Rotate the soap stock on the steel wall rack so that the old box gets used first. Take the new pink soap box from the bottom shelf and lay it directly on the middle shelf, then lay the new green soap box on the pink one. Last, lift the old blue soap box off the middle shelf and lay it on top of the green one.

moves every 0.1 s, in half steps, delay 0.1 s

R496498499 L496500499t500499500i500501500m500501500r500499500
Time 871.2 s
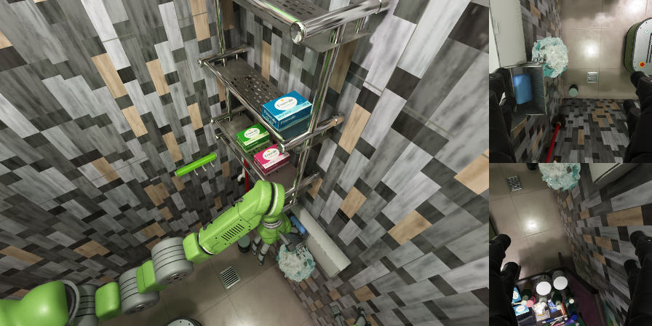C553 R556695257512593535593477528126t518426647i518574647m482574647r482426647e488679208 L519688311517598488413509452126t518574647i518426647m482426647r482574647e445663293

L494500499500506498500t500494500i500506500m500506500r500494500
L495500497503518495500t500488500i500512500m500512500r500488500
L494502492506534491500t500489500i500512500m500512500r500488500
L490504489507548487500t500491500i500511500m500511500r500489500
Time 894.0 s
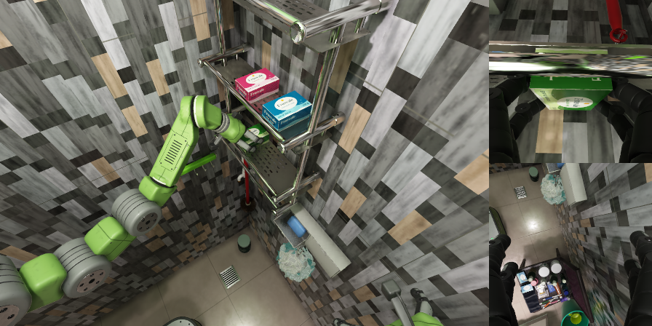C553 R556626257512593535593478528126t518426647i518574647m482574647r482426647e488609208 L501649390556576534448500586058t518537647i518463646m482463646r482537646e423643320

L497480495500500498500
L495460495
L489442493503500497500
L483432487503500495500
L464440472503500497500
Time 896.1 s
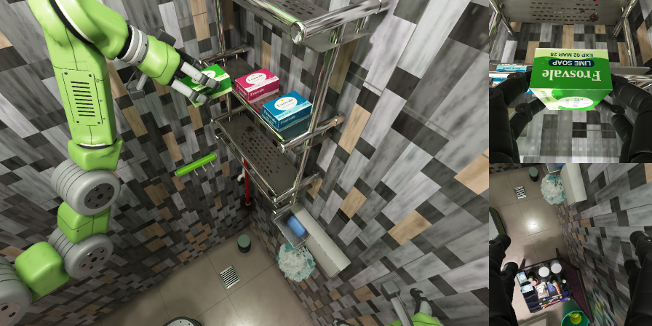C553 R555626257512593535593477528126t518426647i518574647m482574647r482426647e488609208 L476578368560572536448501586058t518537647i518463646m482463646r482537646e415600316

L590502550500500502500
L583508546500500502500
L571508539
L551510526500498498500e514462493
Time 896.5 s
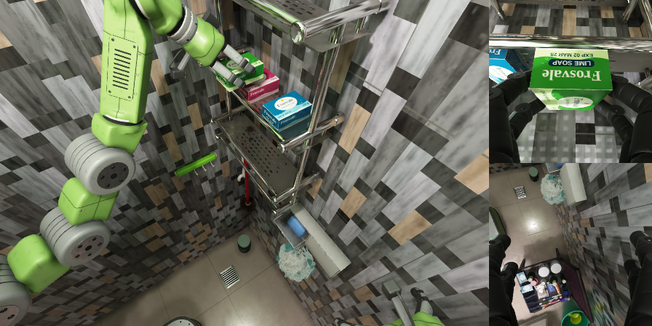C553 R556626257512593535593477528126t518426647i518574647m482574647r482426647e488609208 L496578379557575534448500586058t518537647i518463646m482463646r482537646e426589321

L531510516500498500500
L513506505
hold
hold
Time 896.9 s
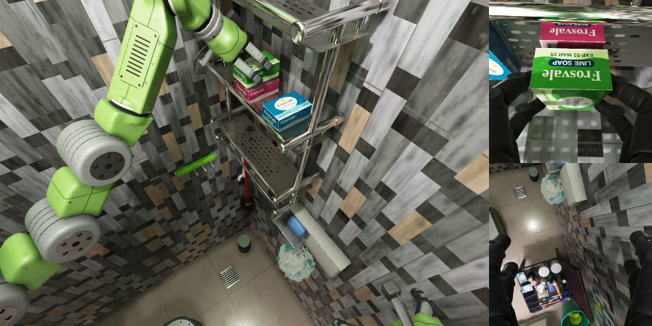C553 R555626257512593535593477528126t518426647i518574647m482574647r482426647e488609208 L504580384555576533448501585058t518537647i518463646m482463646r482537646e427582320

hold
hold
hold
L495500497
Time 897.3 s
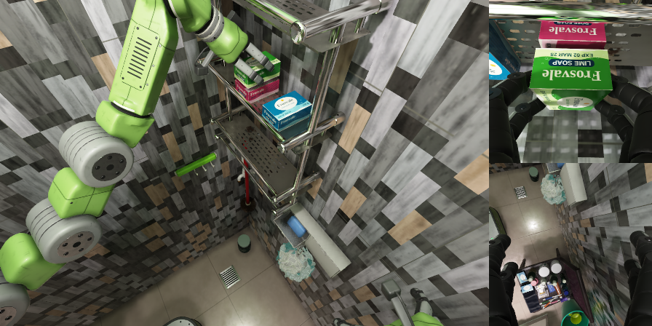C553 R556626257512593535593478528126t518426647i518574647m482574647r482426647e488609208 L504580384556576534448500585058t518537647i518463646m482463646r482537646e428582320

L495502497502502499500
L497506497
L497508497
L497508497
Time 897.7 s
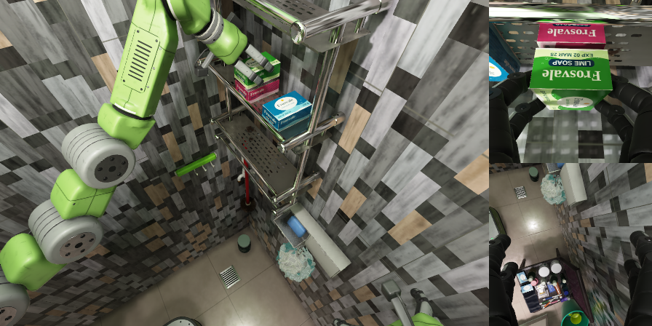C553 R556626257512593535593477528126t518426647i518574647m482574647r482426647e488609208 L504581384557575534449500586058t518537647i518463646m482463646r482537646e428584320

L497508495
L497506495
hold
hold
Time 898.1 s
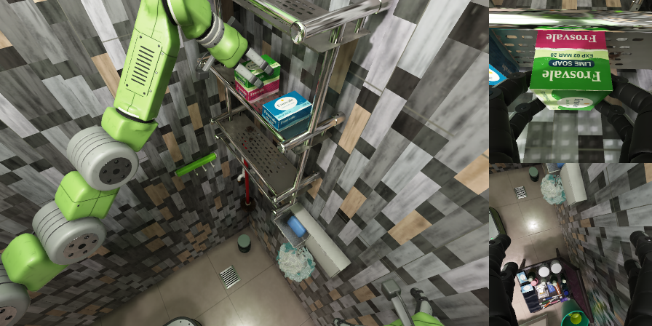C553 R556626257512593535593478528126t518426647i518574647m482574647r482426647e488609208 L504583384557575534449500586058t518537647i518463646m482463646r482537646e428587321

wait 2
L497500497t500496499i500506499m500506499r500494499
Lt501500500i500500501m500500501r500500501
L497498497t500501500i500499500m500499500r500501500
Lt500502500i500498500m500498500r500502500
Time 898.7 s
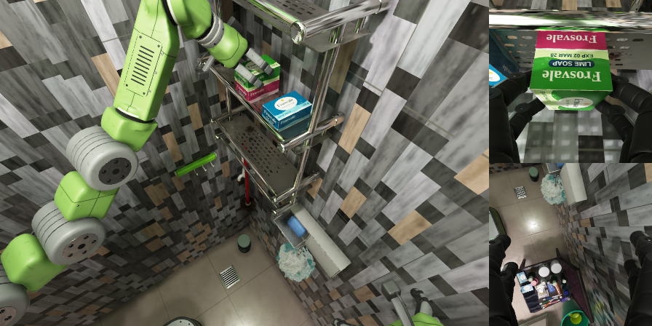C553 R556626257512593535593477528126t518426647i518574647m482574647r482426647e488609208 L504583384557575534449500586060t519538646i518462647m482462647r482538647e428587321

Lt500502500i500498500m500498500r500502500
L495496495t500503500i500497500m500497500r500503500
L484488490t500508500i500492500m500492500r500508500
L472478480500500498500
L456466470501500496500
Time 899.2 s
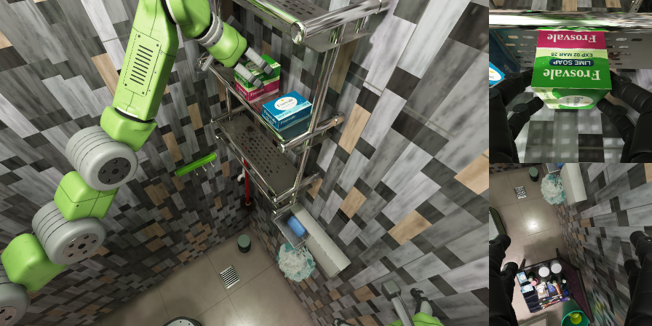C553 R556626257512593535593478528126t518426647i518574647m482574647r482426647e488609208 L503582384557575534449500586068t519542647i518458647m482458647r482542647e428586321

L448460462503500497500
L456464445503500497500
L475476429501500496500
L507496417501500496500
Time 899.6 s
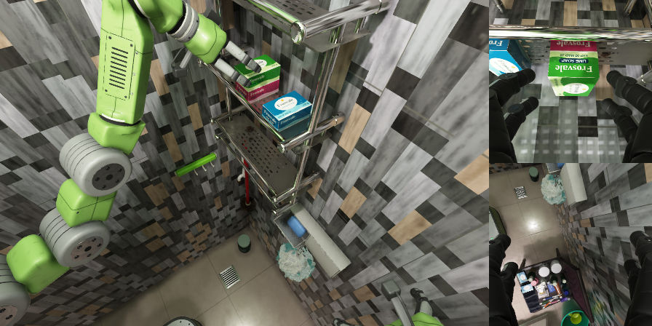C553 R555626257512593535593477528126t518426647i518574647m482574647r482426647e488609208 L494574376559572536448500586078t519547646i518453647m482453647r482547647e424589318

L536514410
L545522414500500498500
L540520424502500499500
L529514443
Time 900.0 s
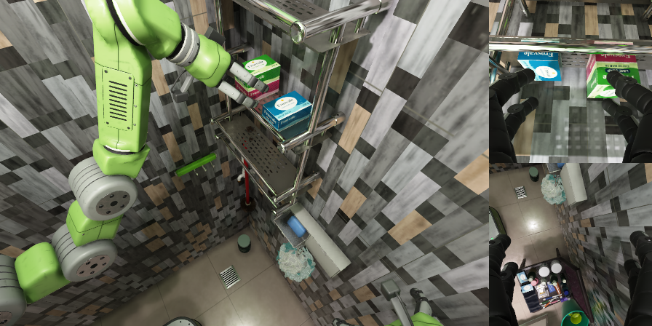C553 R556626257512593535593478528126t518426647i518574647m482574647r482426647e488609208 L499576358561570537448501586078t519547646i518453647m482453647r482547647e429597309

L516508463
L503504482
L495500495
hold
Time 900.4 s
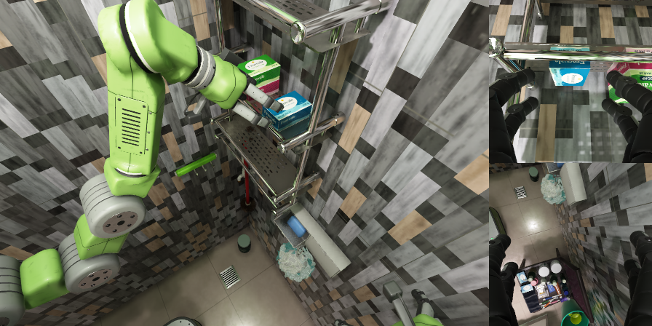C553 R556626257512593535593477528126t518426647i518574647m482574647r482426647e488609208 L505578349561570537448500585078t519547646i518453647m482453647r482547647e432600303

hold
hold
hold
L513506505
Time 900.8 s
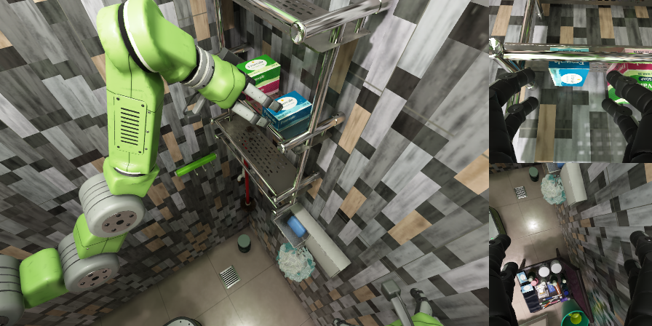C553 R556626257512593535593478528126t518426647i518574647m482574647r482426647e488609208 L504578349561570537448500586078t519547646i518453647m482453647r482547647e432600303

L527514515
L540524523
L547532527498500500500
L542538523
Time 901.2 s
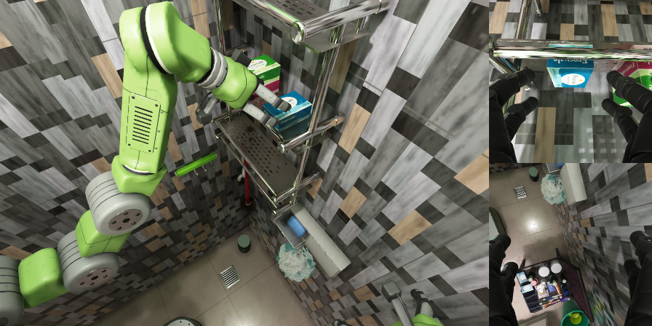C553 R556626257512593535593477528126t518426647i518574647m482574647r482426647e488609208 L510582352561570537448500586078t519547646i518453647m482453647r482547647e435601305

L530538518500500500500
L519536513500500502500
L513528507
L503516503
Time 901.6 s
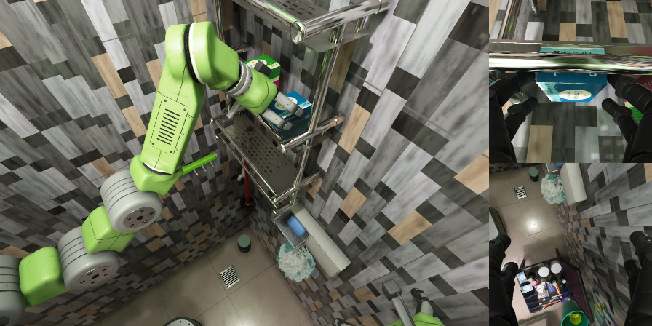C553 R556626257512593535593478528126t518426647i518574647m482574647r482426647e488609208 L519590357560572536448500586078t519547646i518453647m482453647r482547647e439604307

L498504500
hold
hold
hold
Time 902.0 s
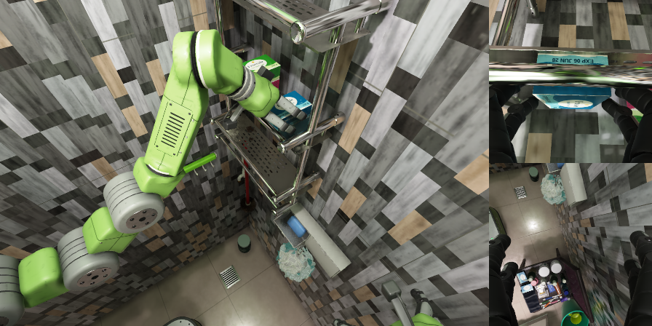C553 R556626257512593535593478528126t518426647i518574647m482574647r482426647e488609208 L520592358560572536448500586078t519547646i518453647m482453647r482547647e439606307

hold
L496500499
L494500499
hold
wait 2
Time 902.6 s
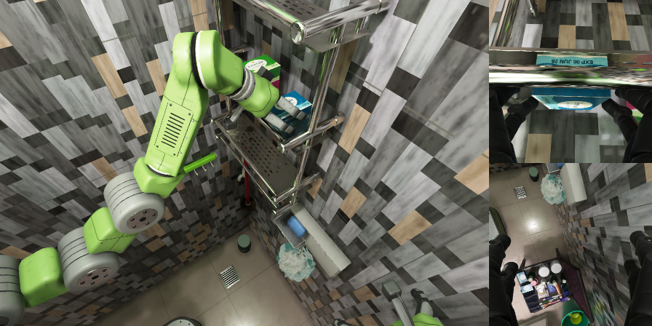C553 R556626257512593535593477528126t518426647i518574647m482574647r482426647e488609208 L519593358560572536448500586078t519547646i518453647m482453647r482547647e439606307

Lt500494500i500506500m500506500r500495500
Lt500488500i500511500m500511500r500489500
Lt500488500i500512500m500512500r500488500
Lt500497500i500505500m500505500r500495500
Lt500495499i500508499m500508499r500492499
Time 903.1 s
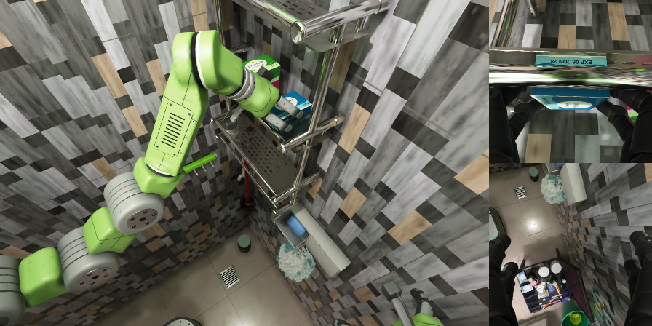C553 R556626257512593535593478528126t518426647i518574647m482574647r482426647e488609208 L519593358560572536448500586060t519538647i518462647m482462647r482538647e439606307

Lt500492499i500513498m500513498r500488498
hold
Lt500492499
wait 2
L494482499
L494464499
L493444496502500499500
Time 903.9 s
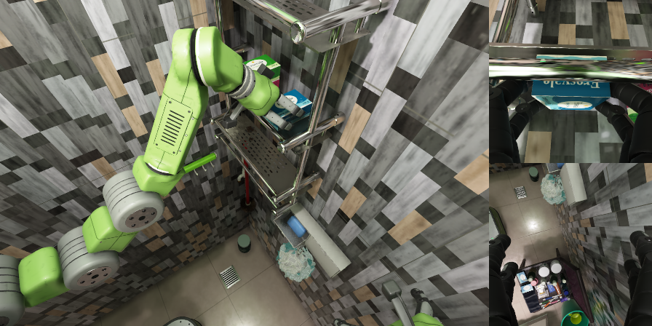C553 R556626257512593535593478528126t518426647i518574647m482574647r482426647e488609208 L519591358560572536448500586058t519537646i518463646m482463646r482537646e439605307

L491430494503500497500
L489422495
L484426504503500497500
L474448530
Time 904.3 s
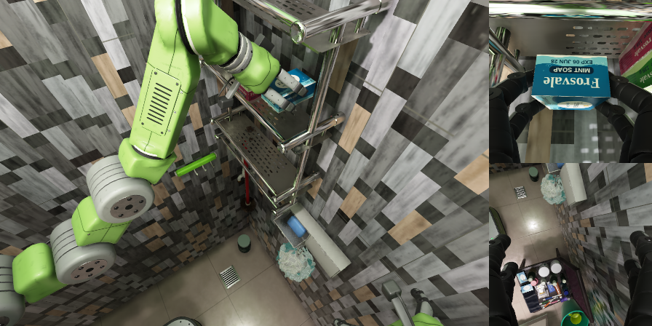C553 R556626257512593535593477528126t518426647i518574647m482574647r482426647e488609208 L518576358561571537448500586058t519537646i518463646m482463646r482537646e438592307

L461474556500500500500
L455492571
L454500573498500500500
L456502567498500501500
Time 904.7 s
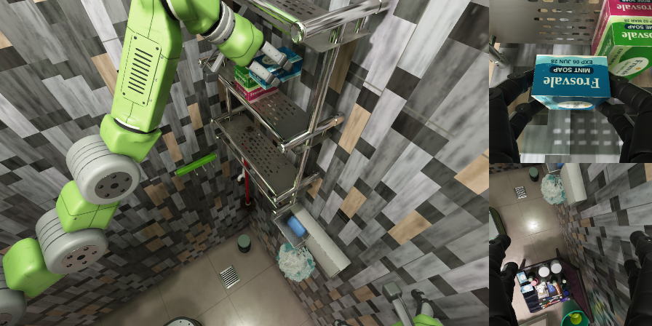C553 R556626257512593535593478528126t518426647i518574647m482574647r482426647e488609208 L511571370561571537448500586058t519537646i518463646m482463646r482537646e433583312

L458500557
L467498541
L477498525
L487498511
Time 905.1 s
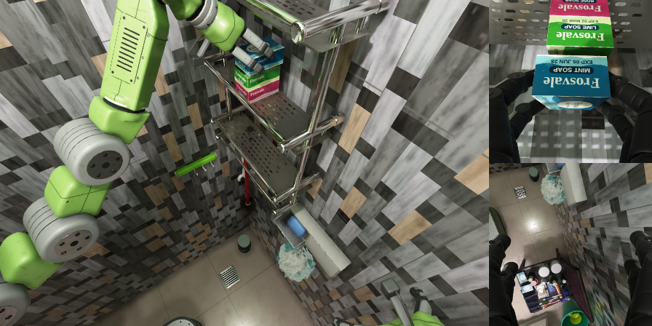C553 R555626257512593535593477528126t518426647i518574647m482574647r482426647e488609208 L504571383560572536448501586058t519537646i518463646m482463646r482537646e427580319

hold
hold
hold
hold
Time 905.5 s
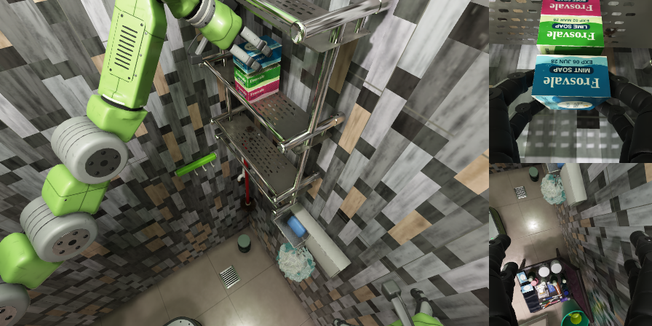C553 R556626257512593535593478528126t518426647i518574647m482574647r482426647e488609208 L503571384560571536448500586058t519537646i518463646m482463646r482537646e426579320

hold
L495498495
L496498493
L496498493
hold
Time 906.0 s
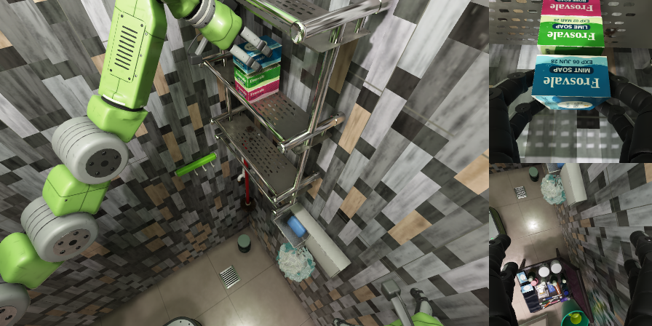C553 R556626257512593535593477528126t518426647i518574647m482574647r482426647e488609208 L503571384560571536448500586058t519537646i518463646m482463646r482537646e427580320

hold
L497500495
L497504495500500502500
L497506495
L497506495
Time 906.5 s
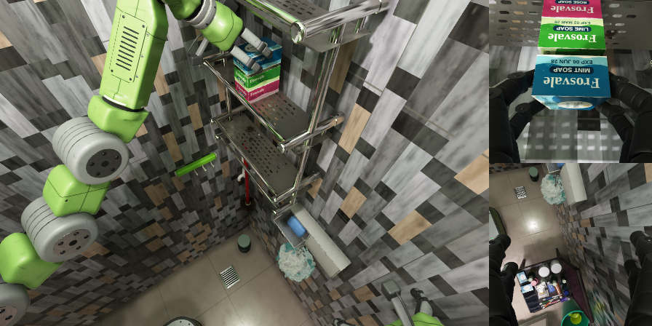C553 R556626257512593535593477528126t518426647i518574647m482574647r482426647e488609208 L503572384559572536448500586058t519537646i518463646m482463646r482537646e427580320

L497508495
L497506495
L495506497
L495502497
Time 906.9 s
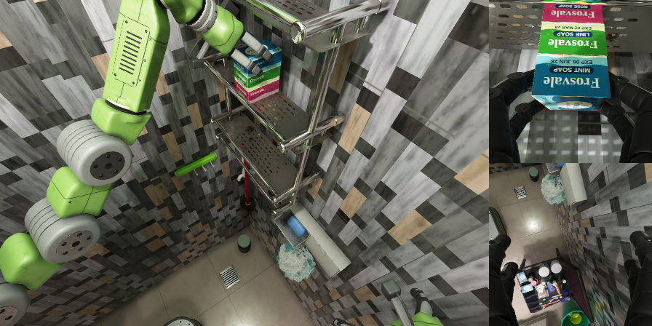C553 R556626257512593535593478528126t518426647i518574647m482574647r482426647e488609208 L503574383559572536448500586058t519537646i518463646m482463646r482537646e427582320

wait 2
Lt500496499i500506499m500506499r500494499
L497500497t500499500i500500501m500501500r500499500
Lt500501500i500499500m500499500r500501500
Lt500502500i500498500m500498500r500502500
L497498497t500503500i500498500m500498500r500502500
L495498495t500503500i500497500m500497500r500503500
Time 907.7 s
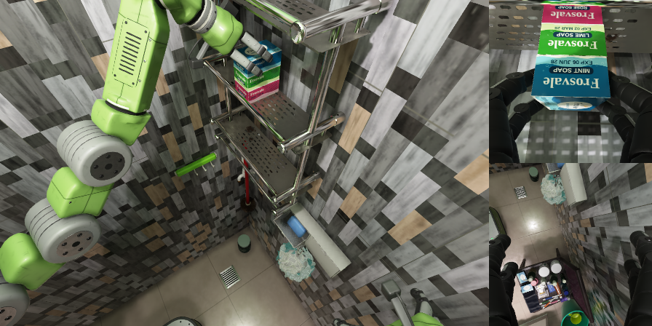C553 R556626257512593535593477528126t518426647i518574647m482574647r482426647e488609208 L503574383559572536448500586062t519539646i518461647m482461646r482539646e427582320

L483494487500500498500t500508500i500492500m500492500r500508500
L464492478503500497500t500512500i500487500m500487500r500513500
L444490467503500495500t500514500i500486500m500485500r500514500
L430488457503500495500
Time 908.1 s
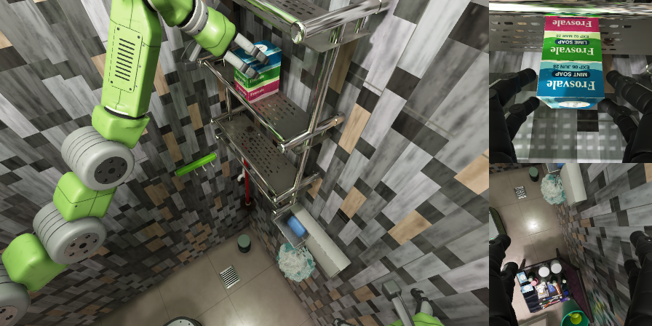C553 R556626257512593535593478528126t518426647i518574647m482574647r482426647e488609208 L499573381561571537448500586081t519549647i518452647m482452647r482548647e426586320

L422488451503500497500
L416492448500500498500t500501500m500498500
L418496448500500498500
L426496452
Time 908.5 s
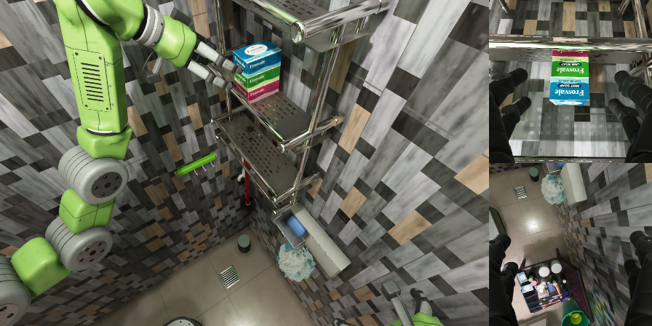C553 R556626257512593535593478528126t518426647i518574647m482574647r482426647e488609208 L484571372563567539448500585095t519556647i518445647m482444647r482555647e420596319

L442498462e461502474
L461498474
L481498487
L493498494500500500500
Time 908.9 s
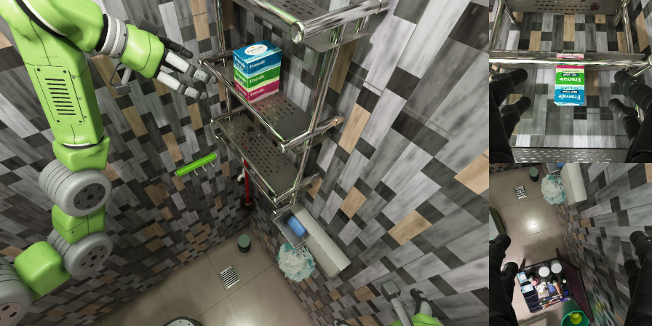C553 R555626257512593535593477528126t518426647i518574647m482574647r482426647e488609208 L471571364563567539448500585095t519556647i518445647m482444647r482555647e412599314

hold
hold
hold
hold
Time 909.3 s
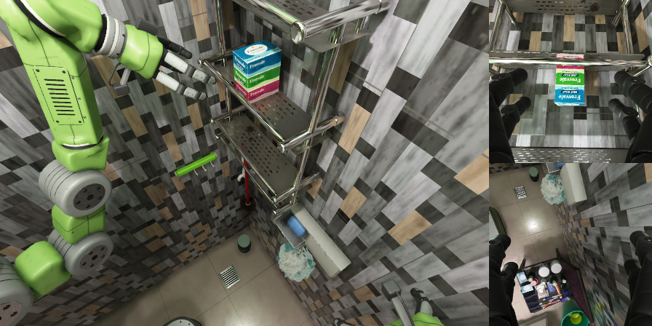C553 R556626257512593535593478528126t518426647i518574647m482574647r482426647e488609208 L471571364564567539448500585095t519556647i518445647m482444647r482555647e411599313

hold
hold
hold
hold
hold
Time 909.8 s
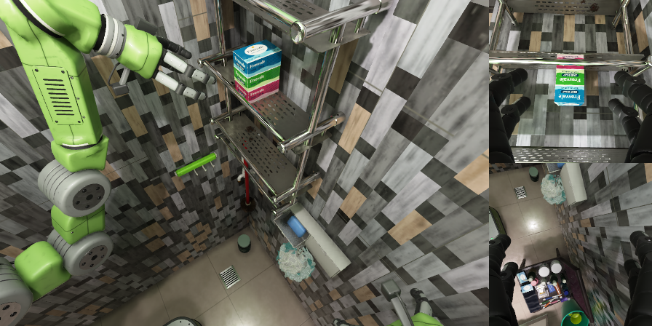C553 R556626257512593535593477528126t518426647i518574647m482574647r482426647e488609208 L471571364564567539448500585095t519556647i518445647m482444647r482555647e411599313

hold
hold
hold
hold
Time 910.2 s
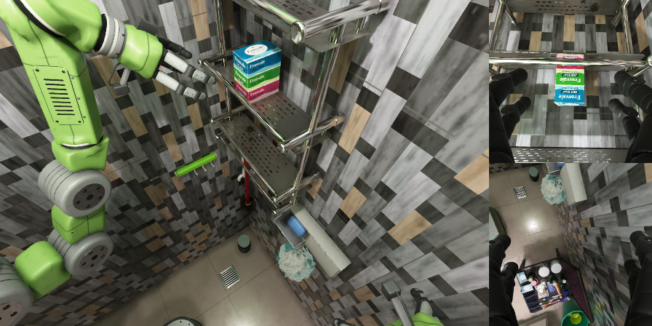C553 R556626257512593535593477528126t518426647i518574647m482574647r482426647e488609208 L471571364564567539448500585095t519556647i518445647m482444647r482555647e411599313

done
